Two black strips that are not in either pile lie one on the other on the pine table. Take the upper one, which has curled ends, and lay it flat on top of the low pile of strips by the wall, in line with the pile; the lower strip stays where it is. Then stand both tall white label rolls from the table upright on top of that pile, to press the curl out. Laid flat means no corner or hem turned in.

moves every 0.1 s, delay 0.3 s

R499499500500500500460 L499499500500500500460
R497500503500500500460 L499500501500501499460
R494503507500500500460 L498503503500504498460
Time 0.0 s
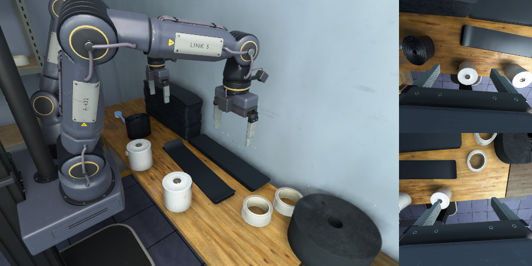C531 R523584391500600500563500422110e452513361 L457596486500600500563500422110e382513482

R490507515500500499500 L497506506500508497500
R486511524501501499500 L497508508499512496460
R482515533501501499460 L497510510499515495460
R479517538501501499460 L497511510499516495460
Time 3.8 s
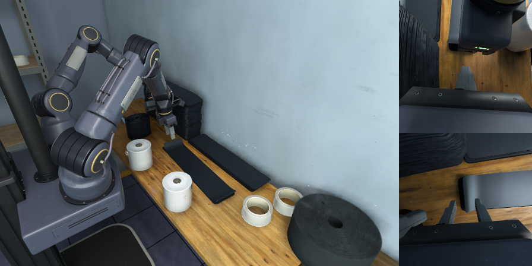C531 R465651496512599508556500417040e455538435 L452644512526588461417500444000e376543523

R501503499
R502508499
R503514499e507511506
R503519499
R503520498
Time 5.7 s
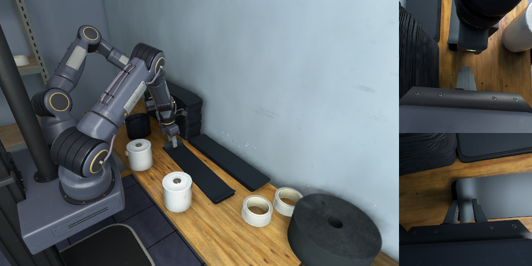C531 R467662495512599508556500417022e458545439 L452643512526588461417500444000e376542523

hold
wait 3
R500499498502500501500 L503502495
R501499497505500503500 L507505490
R502498496509500506500 L512509484
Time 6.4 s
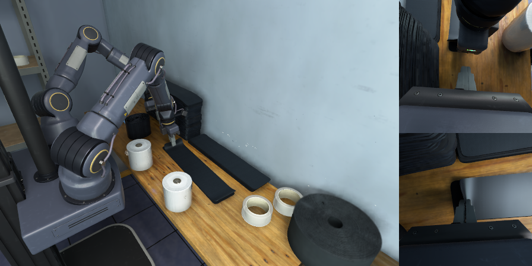C531 R467662495512599507556500417002e458545439 L452643512526588461417500444000e376542523

R503498495512500508500 L517513479
R503497495513500509500 L520515476
R503497494514500510500 L520515477
R503496494514500510500 L518516478
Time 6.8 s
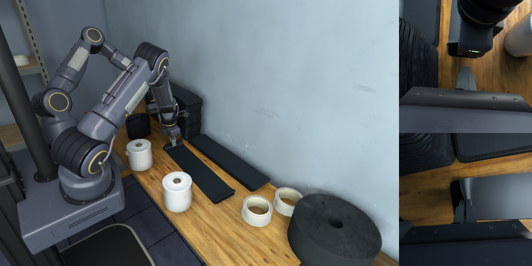C531 R468662494505598517556511418002e462544435 L456647507526588461417500444000e380544523

R503496494513500509500 L515518481
R501497496510500506500 L509520488
R501498497507500504500 L504521494
L501518497
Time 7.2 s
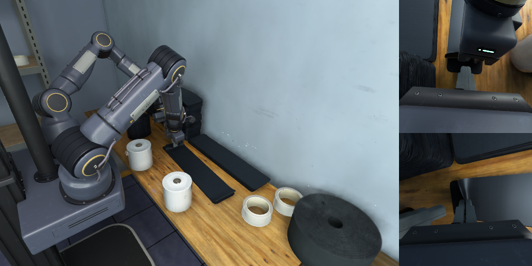C531 R469661492491593536553535423002e476544423 L465654498526588461417500444000e390548522

L500514499
L499510500
L500507500
hold
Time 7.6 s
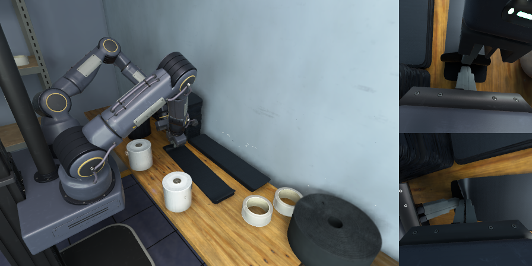C531 R470660491487589544551544426002e484547416 L467663496526588461417500444000e396554522

hold
hold
hold
hold
hold
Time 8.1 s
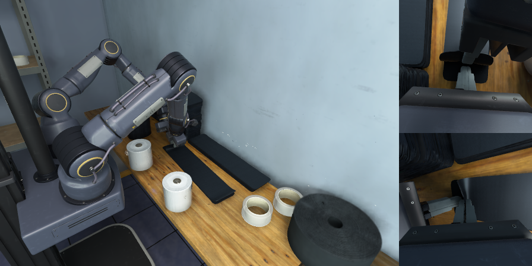C531 R470660491487589543551544426002e483548416 L467664496527588461417500444000e397556523

R499499500
L499504499
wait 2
R503497495
R507494489
R513489480501500501500
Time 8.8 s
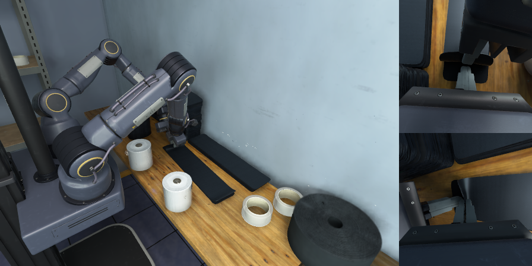C531 R470660491487589543551544426002e483548416 L467664496527588461417500444000e397556523

R517486472502500501500
R522485466
R523486464
R525487461499500500500
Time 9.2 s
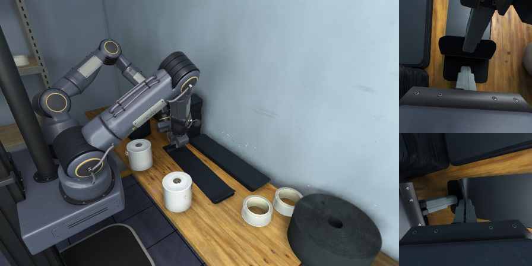C531 R474657485486589544550545426002e486546410 L467664496527588461417500444000e397556523

R525489460
R526491459498500499500e503499457
R528493457497500498500e500498460
R529494456496500497500e497497463
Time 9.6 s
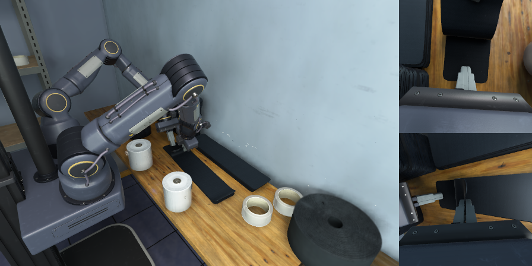C531 R483652471486588545550545426002e491543391 L467664496527588461417500443000e397556523

R529494456496500497500e495497466
R528495457496500498500
R528495457496500498500
R529494456497500498500
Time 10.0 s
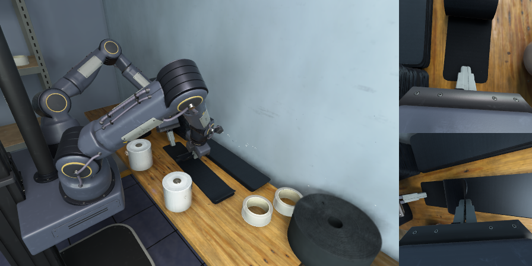C531 R497649451489591540552540424002e491542373 L467664496527588461417500444000e397556523

R528494456497500498500
R528494456496500497500
R528494456495500497500
R529494457495500497500
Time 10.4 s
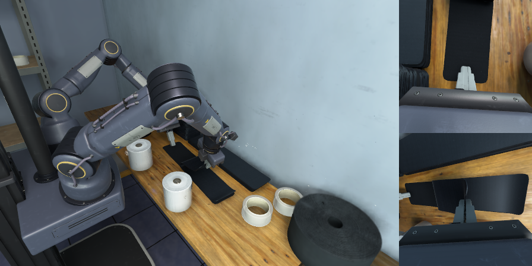C531 R510646432492593536553534423002e488541360 L467664496527588461417500443000e397556523

R529494456495500496500
R527493457494500496500e493498488
R528492455492501495500e494498490
R528493456492500494500
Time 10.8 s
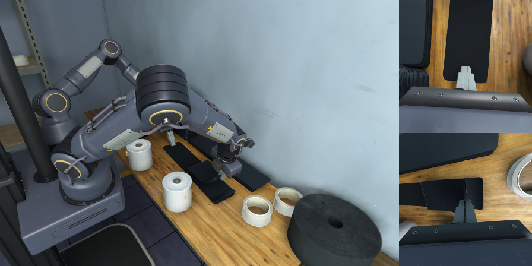C531 R523644413496595530554527421002e484539351 L467664496527588461418500443000e397556523

R528492456491500494500
R529491454490500494500
R529491455490500493500
R528491455490500493500
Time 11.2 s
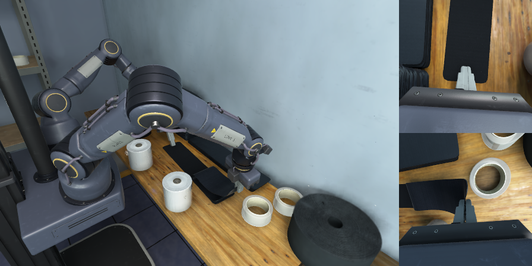C531 R536641394503598519556514418002e481538347 L467664496527588461418500443000e397556523

R528491456490500493500
R528491456490500493500
R528491456490500493500e502506496
R528490455490500493500
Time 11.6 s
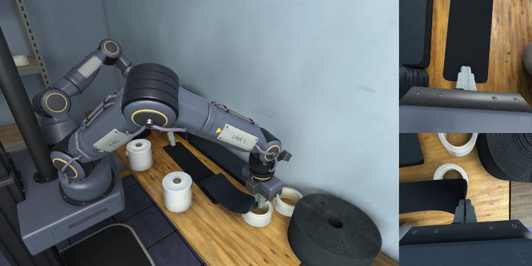C531 R549637374513599505557497418002e480537346 L467664496527588461418500443000e397556523

R528490456490500493500
R528490457490500493500
R528490456490501493500
R526490458490500494500
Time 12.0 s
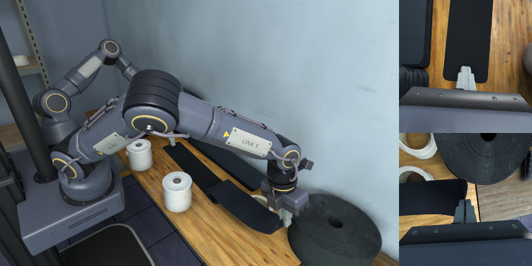C531 R562634355523597491555479419002e481540345 L467664496527588462418500443000e396557523

R523491463491500494500
R517492472494500495500
R510495483496500497500
R504497492
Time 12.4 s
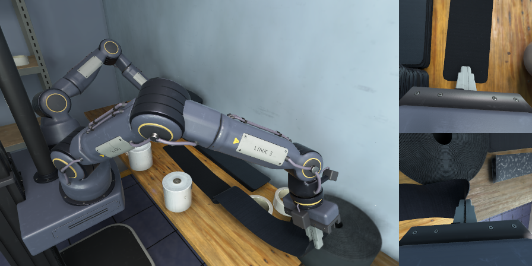C531 R574630337531592478553463423002e484544344 L467664496527588462418500443000e397557523

hold
hold
hold
hold
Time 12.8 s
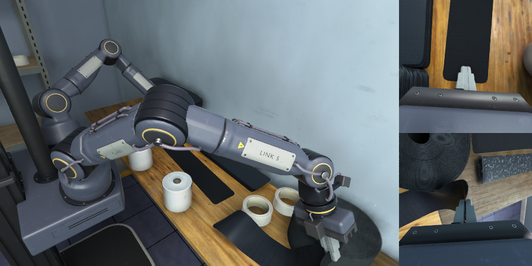C531 R579628330535590473551458425002e485546344 L467664496527588462418500443000e397556523

hold
R498498501
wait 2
R499499501
hold
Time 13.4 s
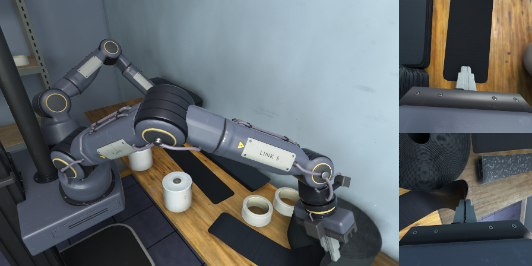C531 R578628330535590473551458425002e485546344 L467664496527588462418500443000e397556523

R499498501
R497494503498500499500
R494488508496500497500
R489477515494500495500e488477509
R485468520491500494500e483471514
R483461525489500493500e480468520
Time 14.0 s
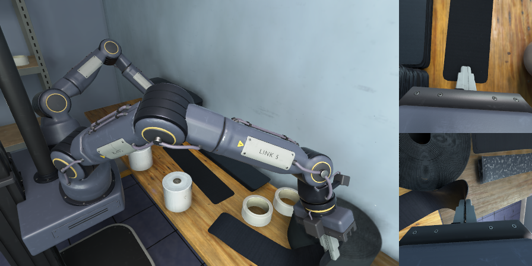C531 R578628331535589472551457426002e485545344 L467664496527588462418500443000e396556523

R481459527488500492500e478470521
R480458529487500492500e478473519
R480459529487500492500
R479459530488500492500
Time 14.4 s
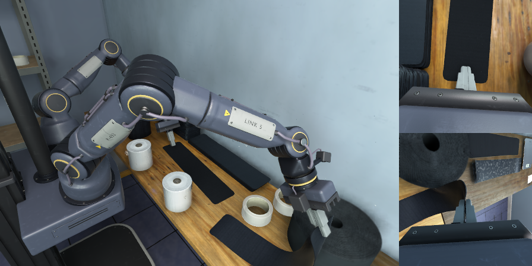C531 R573616339543582462547444432002e478533350 L467664496527588462418500443000e397556523

R478461531489500492500
R477462533488500492500
R478465533489500493500
R477465534489500493500
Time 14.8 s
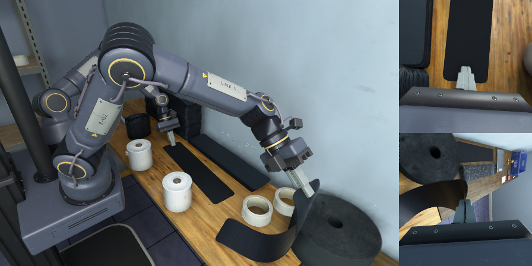C531 R564598352553568448539427444002e468522357 L467664496527588461417500443000e397556523

R476466535490500493500
R476468536490499493500
R475469537490499493500
R475471537490499494500
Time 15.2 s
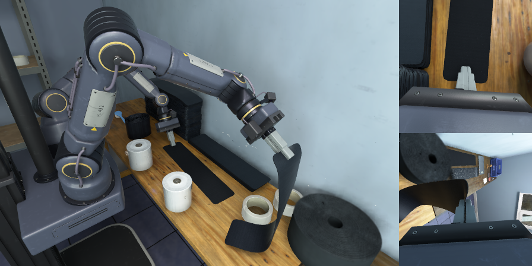C531 R554582366560552439530415457002e461517361 L467664496527588461418500443000e397557523

R475473537491499494500
R474474538492499494500
R474474539492499494500
R480477538492499495500e512505520
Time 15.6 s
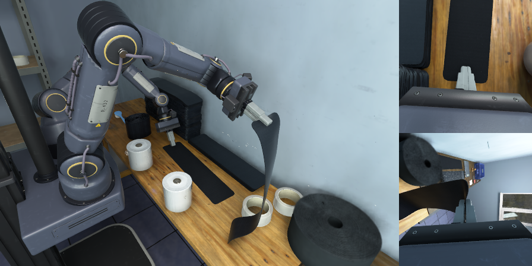C531 R543568382566536434521407471002e460516366 L467664496527588461418500443000e397557523

R488482536493499496500
R501489533496500497500e512506527
R512494529498500498500e508505531
R520497528e508507532 L499500499
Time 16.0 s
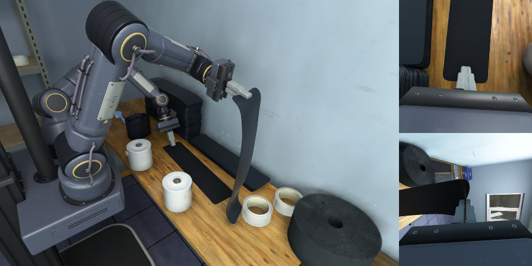C531 R533558399569522431513403482002e462516373 L467664496527588461418500443000e397557523

R524499528 L499494499
R526500528 L499483499
R525499527 L499473499
R525499528 L499466499
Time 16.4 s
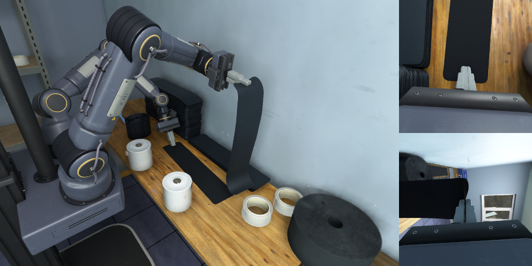C531 R537555412570517430511402486002e466519385 L467664496527588461418500443000e397556523

R525500527 L499464499
R524500525 L499463499
R520500522 L498464499500499500500
R514505517 L495463496500496501500
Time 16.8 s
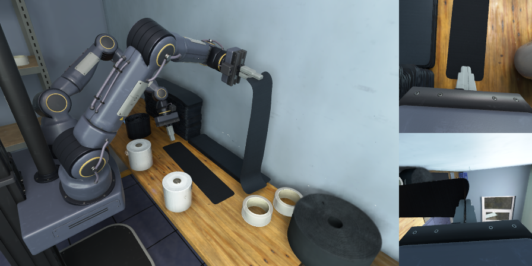C531 R547555424570518430511402486002e472526398 L467656496527588462418500443000e393549521

R508511510 L491466492500492501500
R502519506 L487472490500489502500
R496526505502499501500 L485480489500487502500
R489532513507499505500e506508504 L486486489500486502500
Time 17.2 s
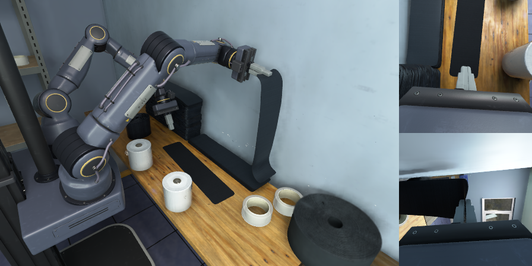C531 R557556435570518431511402486002e476534409 L466639495527589462419500441000e387539516

R482534521512499508500e505509506 L485490489500485502500
R478533526514498509500e503507507 L486494490500486502500
R477532527514498509500 L486496490500486503500
R477532528515498510500 L486497489500486503500
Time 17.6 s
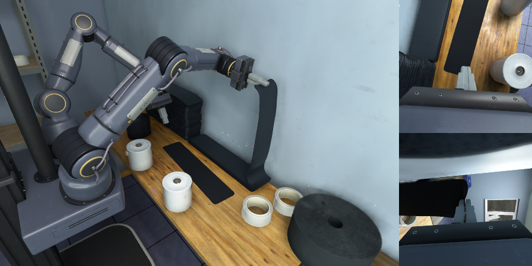C531 R556567440570523432514403482002e478537411 L460629491531590468432498427000e380528509

R477532528515498510500 L486498489501486502500
R477531528515499510500 L486498490501486502500
R477531527516499510500 L486498490500486502500
R478532526516498511500 L486499490500486502500
